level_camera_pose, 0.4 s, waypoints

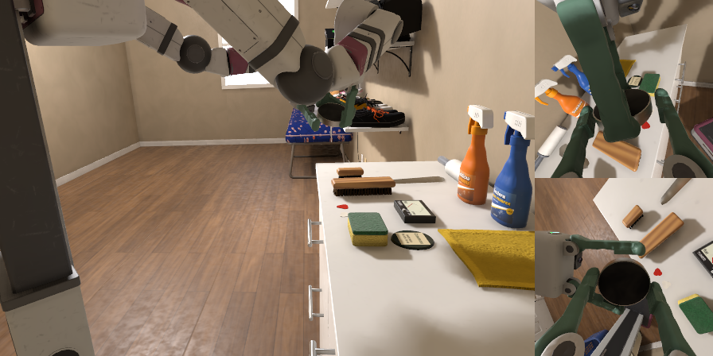R 149 100 857, -10 87 48, 49 46 -74, 73. L 149 118 866, 49 46 -74, -87 16 -47, 90. Camera 329, -1 29 96, 100 4 0
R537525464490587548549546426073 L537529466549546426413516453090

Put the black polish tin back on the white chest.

R540521455491588546547545424069 L532525474549546426413516453100
